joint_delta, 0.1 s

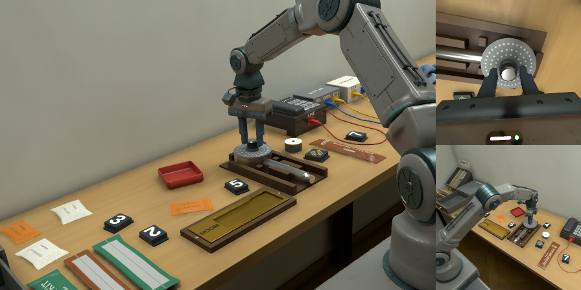R joints 28 49 23 74 -21 61 -108, 664 -154 74, 1 -1 -100, 96 29 0, 37. Torso joints 481. Camera -254 667 571, 74 -56 -38, -63 -77 -8

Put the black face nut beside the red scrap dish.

R466491439500554492734500
